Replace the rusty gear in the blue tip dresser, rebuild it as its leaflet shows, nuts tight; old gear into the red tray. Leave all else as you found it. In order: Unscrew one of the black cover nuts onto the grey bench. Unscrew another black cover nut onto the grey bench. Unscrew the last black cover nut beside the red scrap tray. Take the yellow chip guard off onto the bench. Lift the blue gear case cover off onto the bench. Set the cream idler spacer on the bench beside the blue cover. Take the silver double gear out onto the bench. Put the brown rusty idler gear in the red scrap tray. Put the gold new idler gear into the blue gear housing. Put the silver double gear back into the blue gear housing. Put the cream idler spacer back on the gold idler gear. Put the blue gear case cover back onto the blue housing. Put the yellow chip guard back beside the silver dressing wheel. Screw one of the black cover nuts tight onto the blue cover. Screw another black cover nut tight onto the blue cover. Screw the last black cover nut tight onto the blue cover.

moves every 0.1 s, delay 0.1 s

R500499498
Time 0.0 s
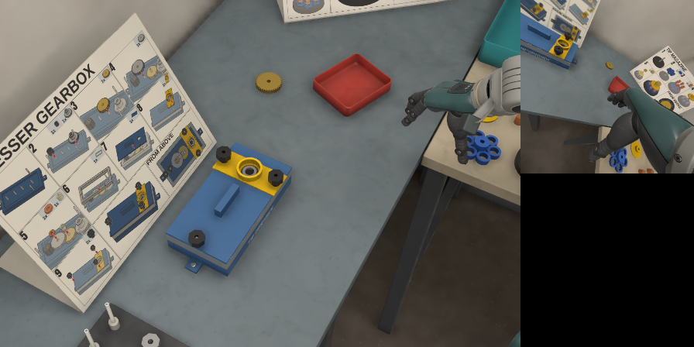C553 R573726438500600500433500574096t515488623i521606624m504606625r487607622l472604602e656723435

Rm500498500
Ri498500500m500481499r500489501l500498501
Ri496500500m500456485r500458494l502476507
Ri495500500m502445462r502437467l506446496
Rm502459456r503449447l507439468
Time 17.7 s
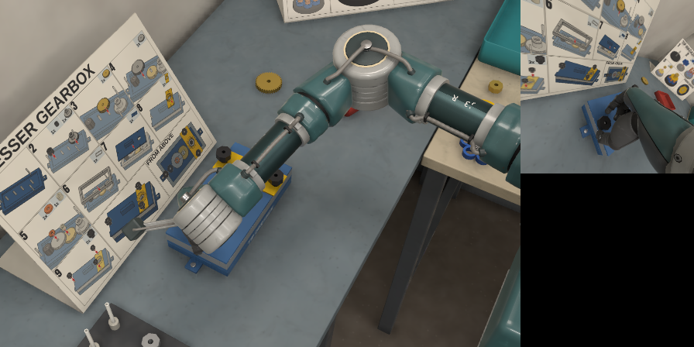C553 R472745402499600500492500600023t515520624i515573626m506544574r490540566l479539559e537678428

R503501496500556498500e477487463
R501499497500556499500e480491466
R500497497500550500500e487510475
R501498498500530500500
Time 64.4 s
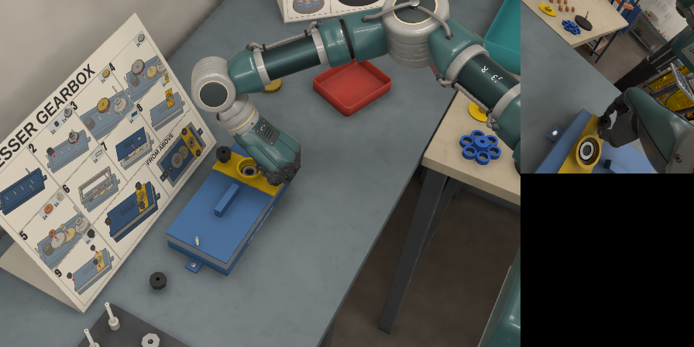C553 R506744432500600500591500459012t516528624i515564625m507545563r490543556l478542551e558672447

hold
R500499498
hold
hold
R499499497500502500500t500509498i502491498
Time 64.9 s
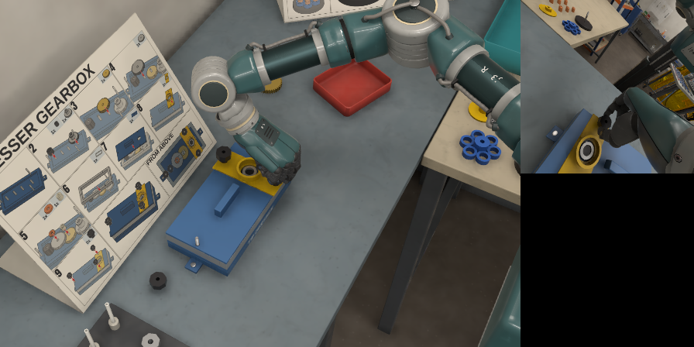C553 R506744433500600500591500459012t515527624i515564625m507545563r490543556l478542551e558672447

R499499496500505500500t500501500i500499500
R499499496500513501500t500499500i500501500
R499499497500522501500t499499500i499501500
R500499499500536500500t500498500i500501500e517502510
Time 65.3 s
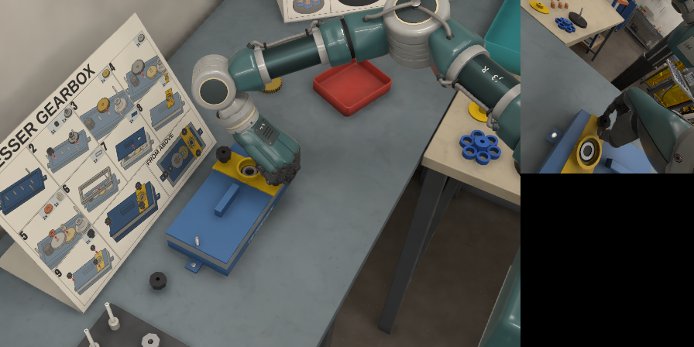C553 R506744432500600500587500451014t515526624i515566626m507545563r490543556l478542551e558673447

R501499499500548500500t500497500i500502500
R502499500500554500500t500494500i500507499m500499504r500499502l501498502
R502500500500556500500m500498507r500498506l500499503e543501519
R501499499500556500500t500498500m499498507r500499505l501498506
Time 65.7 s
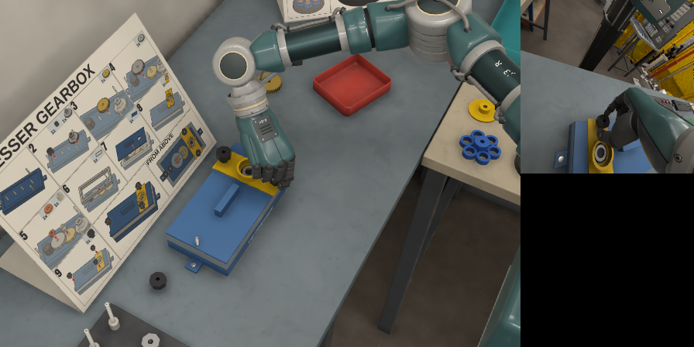C553 R506744432500600500541500409019t515523624i515569626m507544564r490543557l478541552e570674453

R500499498500556500500i500501500m499500506r500499503e549496514
R500499499500556501500m500501504r500500502l500500503
R501500499500555501500m500500502r500500502l500500502
R501500499500548501500m500500502r500500502l500500502
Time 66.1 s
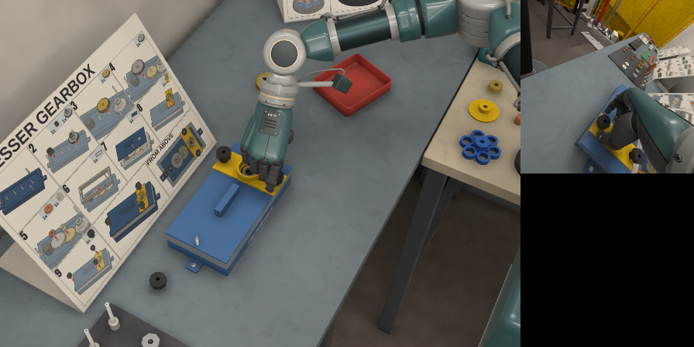C553 R506744432501600501460501408022t515521624i515573625m506543572r490541562l479539557e589672459

R500499499500540501500r500500502e522480501
R500500499500535501500r500500502
R500499498500532500500
R501500498500529500500r500499501
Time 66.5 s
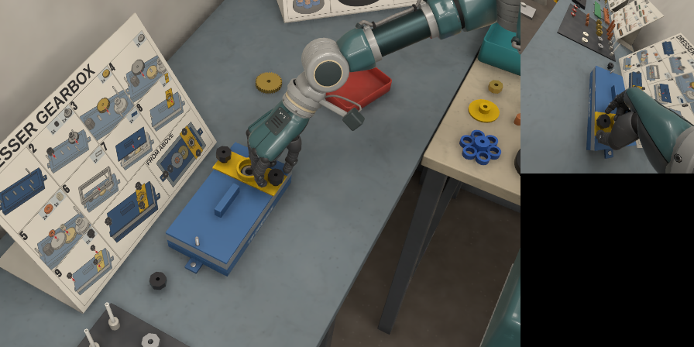C553 R506744432500600500414500449022t515521624i515573625m506543574r490541565l478539559e600665460

R501499498500528500500r500499501e507500500
R501499499500528500500
R501500500501531500500
R499499499501534501500
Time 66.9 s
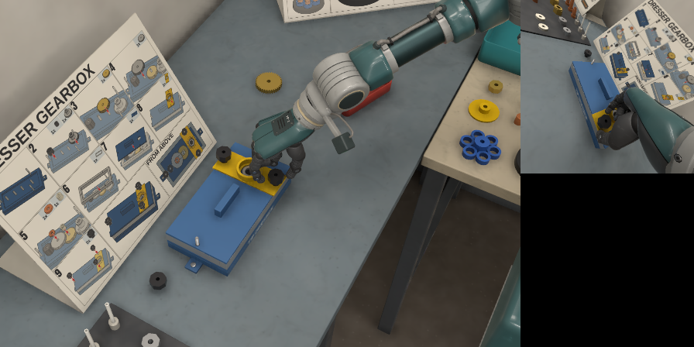C553 R506744432501600499401501488022t515521624i515573625m506543574r490540566l479539559e602664459

R499499499501536501500
R499499499500541501500
R500499499500549501500
R500500498500554500500e455505494
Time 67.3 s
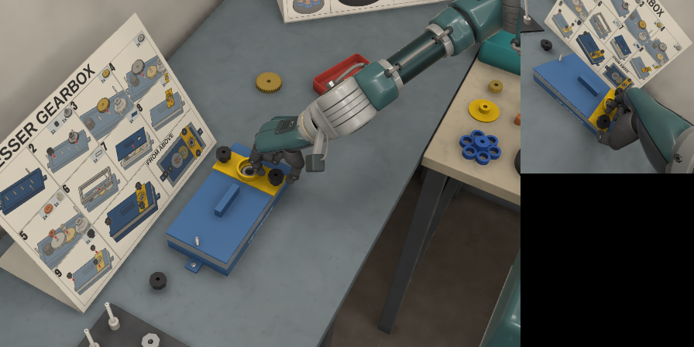C553 R506744432500600499408500540022t515521624i515573625m506543574r490540566l479539559e598668460

R500500498500556500500
R500499498500556499500e448504487
R501499498500556499500
R501500498500556499500e456511484
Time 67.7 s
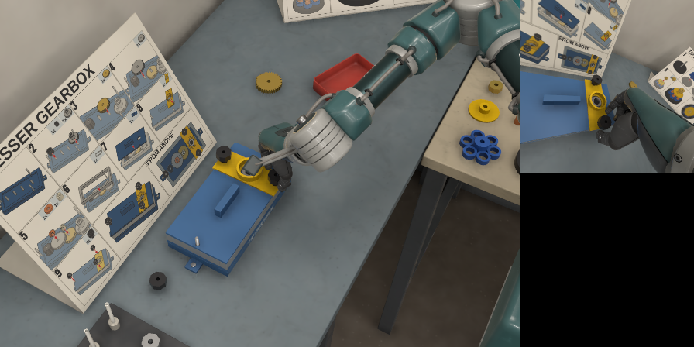C553 R506744432499600499466501594022t515521624i515573625m506543574r490540566l479539559e578670456

R502501497500556498500
R502500497500542498500
R501500497500519499500
R501499499500505499500
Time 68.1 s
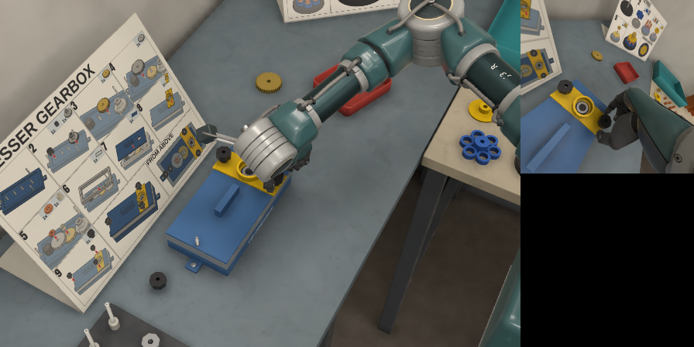C553 R506744432499600500539500592022t515521624i515573625m506543574r490540566l479539559e564675450

hold
hold
Rt500505500i500496500
R500500498500499500500
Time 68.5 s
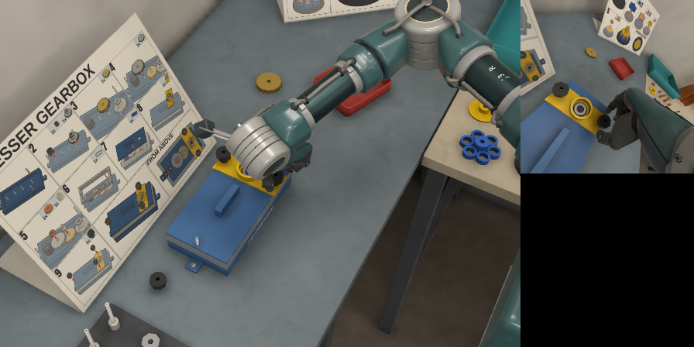C553 R506744432500600500543500590022t515521624i515573625m506543574r490540566l479539559e563676450

R501500499t500505500i500495500
Rt500504500i500495500
R501500499500498500500t500504500
R500499498500496500500t500504500i500495500
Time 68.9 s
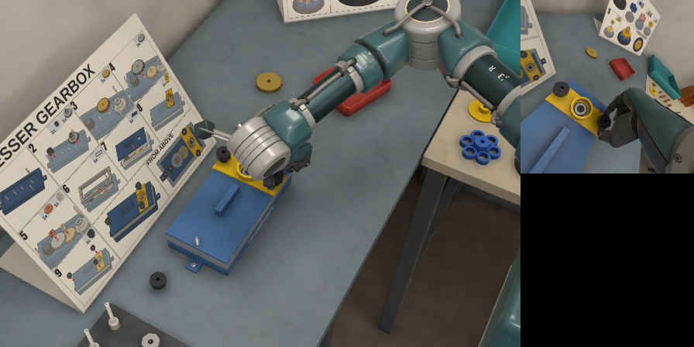C553 R506744432500600500542500591014t515526624i515568625m506543574r490540566l479539559e563676450

R500499498500491500500t500501500i500499500
R501500499500485500500t501507498i501492498m500501499r500500499l500500499
R501499500500472500500t501513496i502486495m500500497r500500497l500500497
R500499499500457501500t501517495i503483495m500500497l501500497
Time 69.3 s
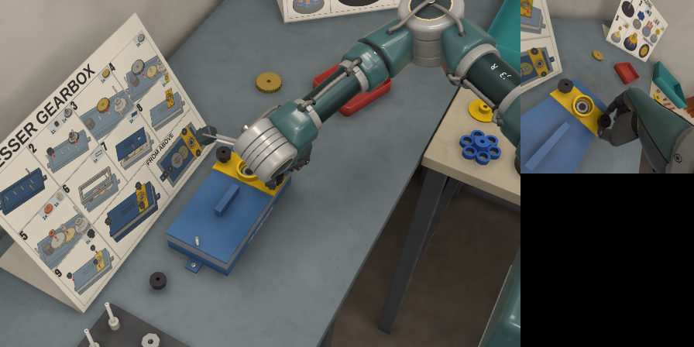C553 R506744432500600500530500595012t515528624i515566626m506543574r490540566l478539559e565675451

R500499499501448501500m500500497r500500497e530465511
R500498499501445500500i502484495m500500497r500500497l501501498
R499498500500445500500t501517495m500500497l500500498
R499499500500444500500m500500497r500500497l500500498e555497513
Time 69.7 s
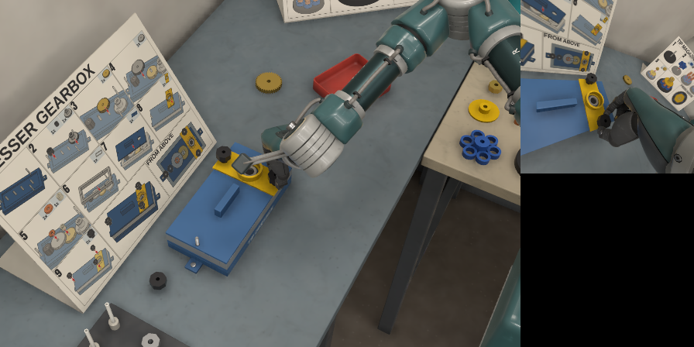C553 R506744432500600500460500592011t515528624i516565625m506543570r490540562l479540556e578665456

R500499500500446501500m500500497r500500497l500500498
R500499499500449500500e539494504
R500499499500455500500t500517495m500500497r500501498l500501498e523487500
R500499499500465501500
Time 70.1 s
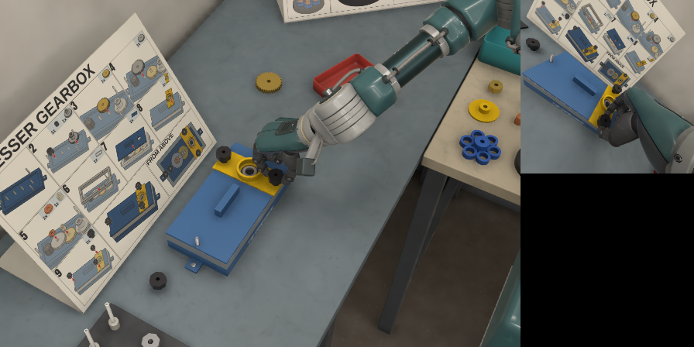C553 R506744432501600500407501535010t516529624i515565625m506543566r491540559l479540553e597663459

R500499499499473501500
R500500499499476500500m500501499r499501499l500501499e497486497
R500499499500477500500e497490498
R500499499500476500500e501505501
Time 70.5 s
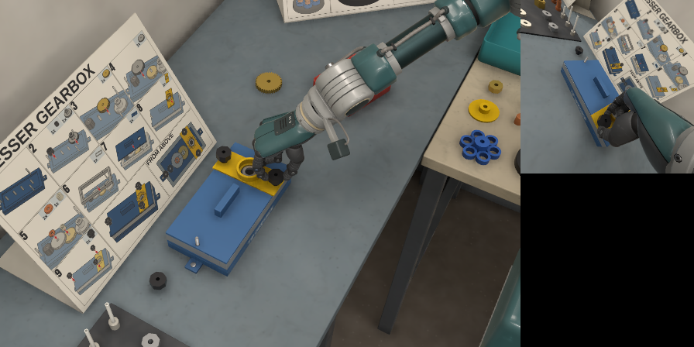C553 R506744432500600499400500491010t515529624i515565625m507544564r490541557l478541552e599657458

R500499499500475500500m500501499r500501499e503518503
R500499498500475500500e504525504
R500499498500475500500
R500499498500473500500
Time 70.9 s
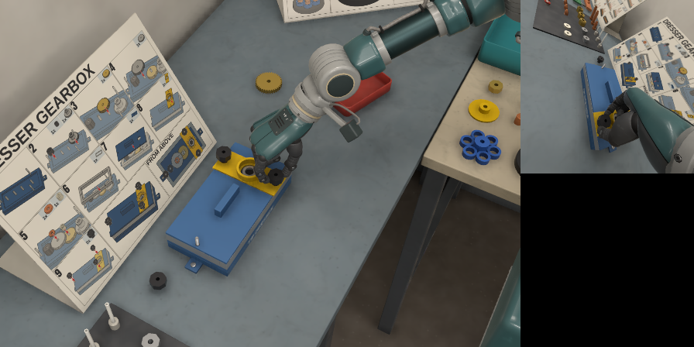C553 R506744432500600500409500458011t516528624i515565625m507545563r490542556l478542551e600663459

R500499498500465500500
R501499498500457500500e477516499
R501499498500450500500
R500499498500446500500e456509492
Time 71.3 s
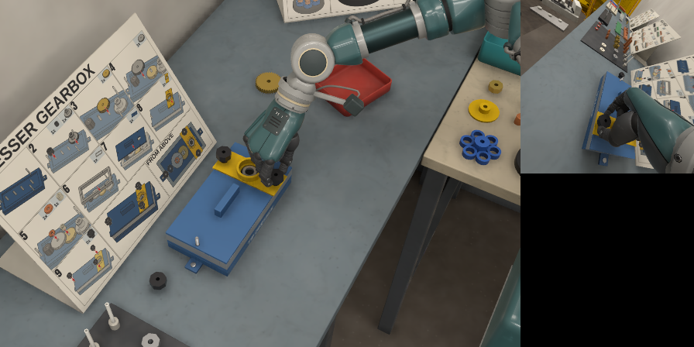C553 R506744432500600500441500420011t516529624i515565625m507545562r490542556l478542551e594670459

R500499498500444500500
R501499497500444500500t499516495i503484495r500501499e449505486
R501499498500444499500
R501499498501443499500e455500480
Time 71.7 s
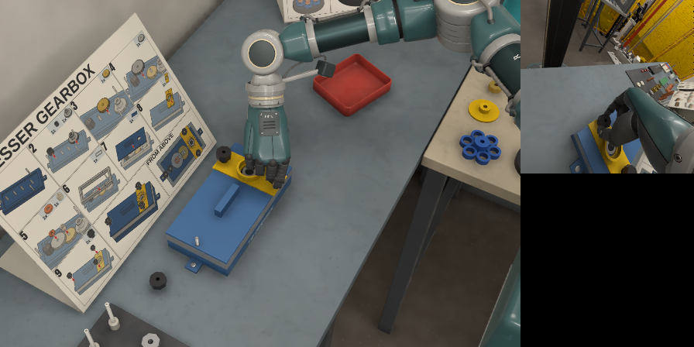C553 R506744432499600500516500401011t516528624i515565625m507545562r490542556l478542551e576673455

R501499498501443499500
R501498498502444499500e466495481
R501499498501460499500
R501499498501482499500
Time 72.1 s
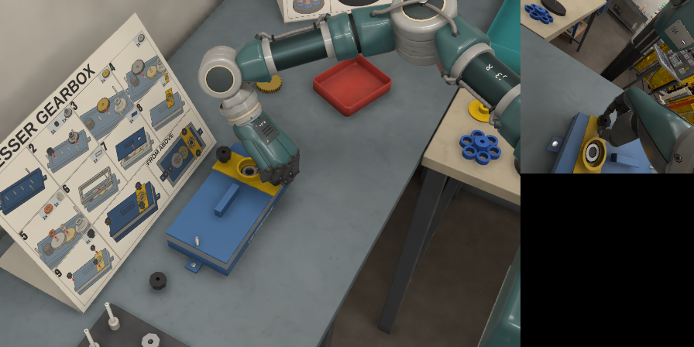C553 R506744432499600499583500445011t516529624i516565625m507545562r490543556l478542551e560672448

hold
hold
R500499498501502500500t499511497i501490497
R501499498501504500500t500503499i500498499
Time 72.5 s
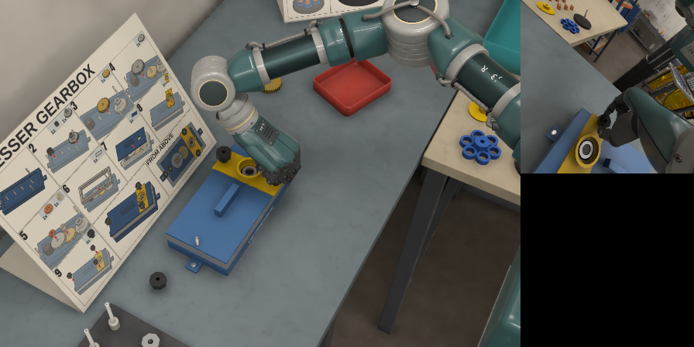C553 R506744432500600499591500459011t516528624i516565625m507545562r490543556l478542551e557672447

R501499498501511500500t500499500i500501500
R500499498500521500500t500499500i500501500
R501499499500536500500t500499500i500502500
R501499500500549500500t500498500i500502500
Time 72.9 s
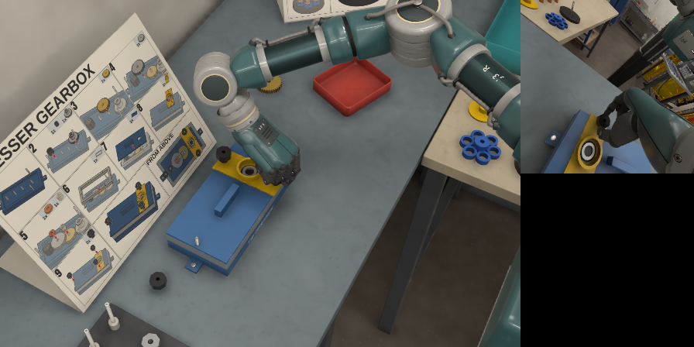C553 R506744432500600500583500444014t516526624i516567625m507545562r490543556l478542551e560673448

R501499500500555500500t500494500i500505500m500499503r500499502l500499501e535498518
R502500500500556500500m500499506r500497503l500499503
R501499499500557500500r500498506l500499503
R501499499500557500500t500499500i499502500m500500506r500499504l501499506
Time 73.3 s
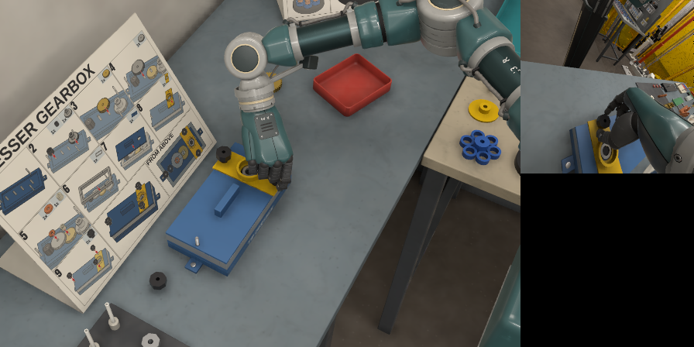C553 R506744432500600500521500402021t515521624i516571625m507544565r490541557l478541552e574673455

R500499499500556501500m500500506
R500499499500555501500r500500502l501499504
R501499499500548501500r500500502l500500502e531480502
R501500498500539501500m500500501r500500502l500500501e519472500
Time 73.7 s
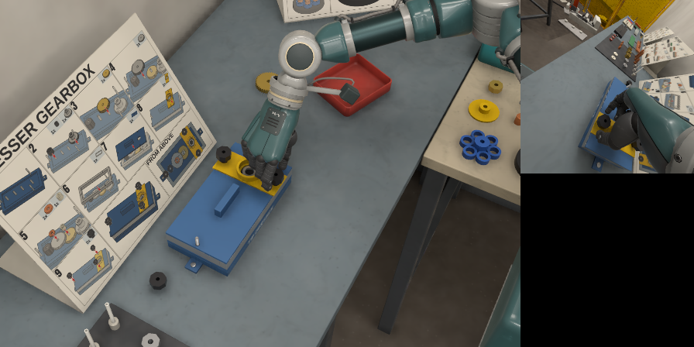C553 R506744432501600500442501419023t515520624i515573625m507544573r490540562l479540558e595672459

R500500499501535500500r500500502l500500501
R500500499501532500500r500500502
R500499498500529501500r500500502
R501499498500527501500e506498500
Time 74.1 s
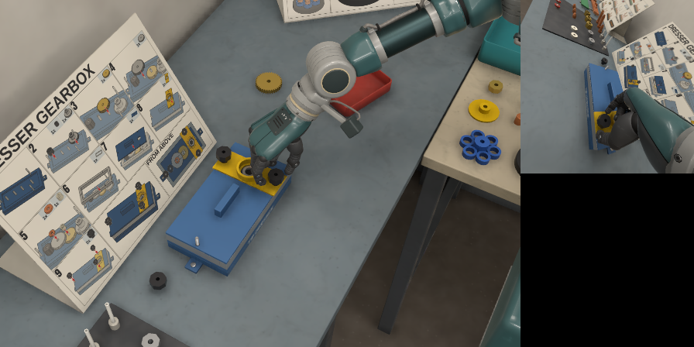C553 R506744432501600500408501460023t515520624i515573625m507544574r490540565l479539559e600661459

R501499498500526500500e508511502
R501500499500529500500m500500501e507521503
R500500500500535500500e503525503
R500499500501539500500
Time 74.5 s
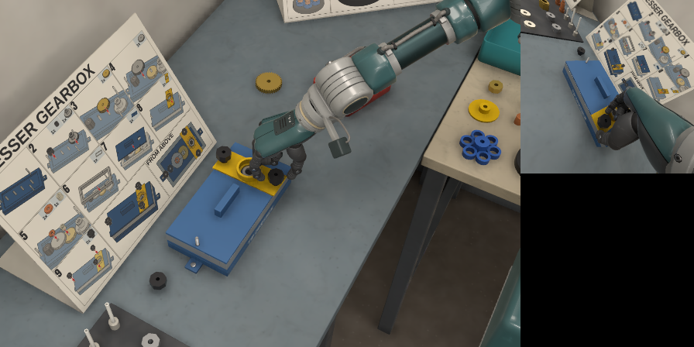C553 R506744432501600499400501499023t515520624i515573625m507544574r490540566l479539560e602664459

R500499499501545501500
R499499498501551501500
R499499498500555500500
R500499498500556500500e448504490
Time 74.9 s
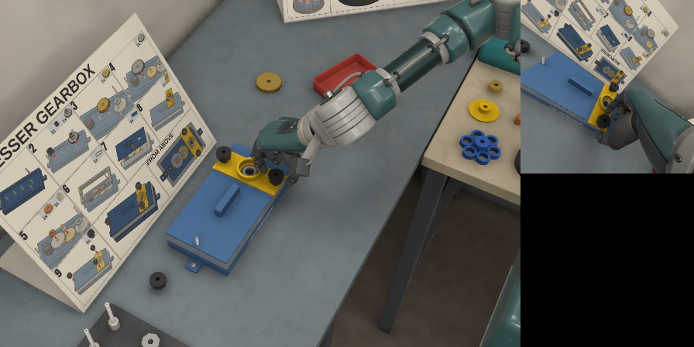C553 R506744432500600499420500560023t515520624i515573625m507544574r490540566l479539560e594671459

R501500498500557499500
R501500498500557499500
R501501497500556498500e454506482
R501500497500555498500
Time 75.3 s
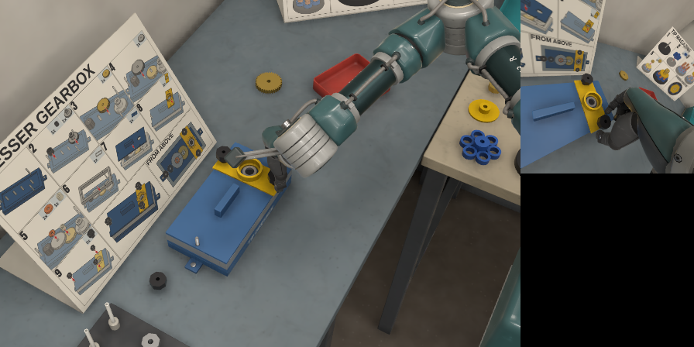C553 R506744432499600499490501600023t515520624i515573625m507544574r490540566l479539560e574674455

R500498497501542499500
R501499498500520499500
hold
hold
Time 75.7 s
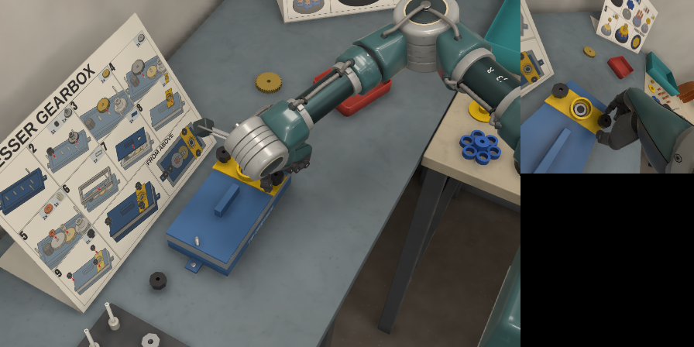C553 R506744432500600500547500589023t515520624i515573625m507544574r490540566l479539560e563677450

hold
Rt500505500i500496500
Re498496499
Rt500505500i500496500
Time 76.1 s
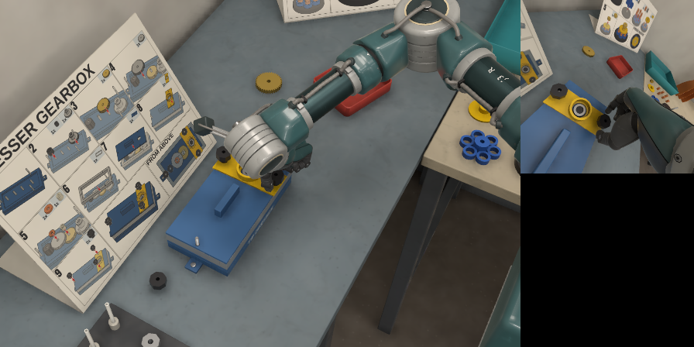C553 R506744432500600500547500588022t515521624i515572625m507544574r490540566l479539560e563677450

R501499498500499500500t500504500i500496500
R501500498500497500500t500504500i500496500
R501500499500494500500t500504500i500495500
R500500499500489500500t500501500i500499500
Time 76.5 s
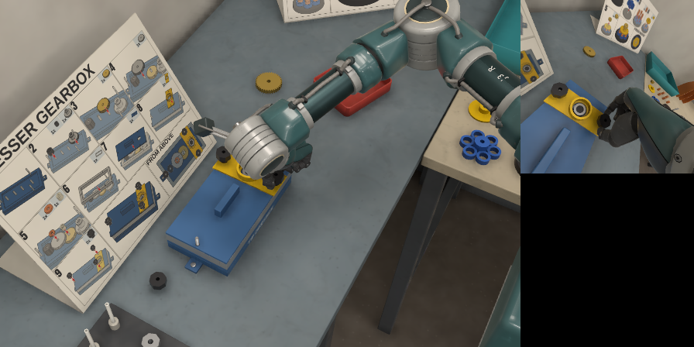C553 R506744432500600500545500589013t515527624i515568625m507544574r490540566l479539560e563676450

R500499499501481500500t500504499i501496499m500500499e509494505
R500499500501465500500t500509498i501491498m500500497r500500497l500500498
R500499500500450500500t500513496i502487496l501500497e532486514
R501499500500444500500i502488497m500500497r500500497
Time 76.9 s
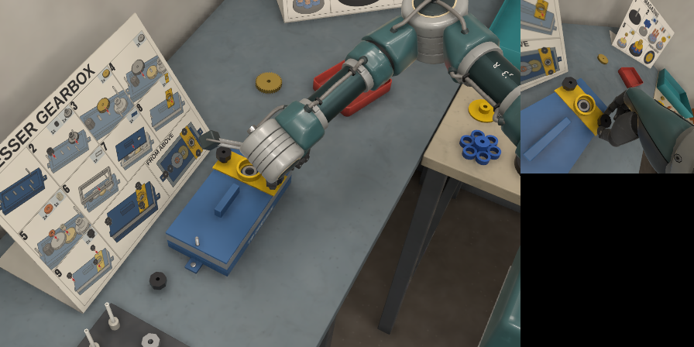C553 R506744432500600500515500599012t516528624i515566625m507544573r490540565l479539559e567673452

R501499499500443501500t501514496i502488497m500500497r500500497l501501497e550489516
R500499499500442501500m500500497r500500497
R500499500500443500500t500513497m500500497r500500497l500500498
R500499500500448500500m500500497r500500497l500500498e546498506
